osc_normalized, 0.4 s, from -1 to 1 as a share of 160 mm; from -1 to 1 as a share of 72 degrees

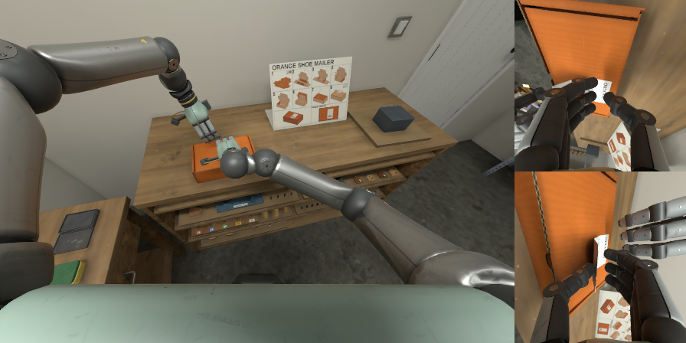R 596 115 119, 78 24 -57, 51 28 82, 13, tips 0 -17 145, 23 14 146, 0 14 146, -23 14 147. L 660 181 132, -5 -33 -94, 96 26 -14, 9, tips 0 14 145, 23 -13 147, 0 -13 146, -23 -13 146. Base. Head 0 53. Camera 130 1 595, 60 0 -80, 0 -100 0

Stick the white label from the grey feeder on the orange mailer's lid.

[0.000, 0.000, 0.000, 0.000, 0.000, 0.000, 0.81, 0.000, 0.000, 0.000, 0.000, 0.000, 0.000, 0.000, 0.000, 0.000, 0.000, 0.000, 0.000, 0.007, -0.040, -0.013, 0.013, 0.014, -0.004, 0.85, 0.000, 0.000, 0.000, 0.000, 0.000, 0.000, 0.000, 0.000, 0.000, 0.000, 0.000, 0.000, 0.000, 0.000, 0.000, 0.000, 0.000]
